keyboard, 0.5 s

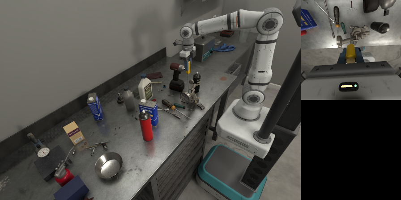R 187 537 937, 6 100 -4, 64 0 77, 25. Base. Camera 853, -6 64 77, 100 10 0

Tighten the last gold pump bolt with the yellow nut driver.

> d4 f2 s3 x10
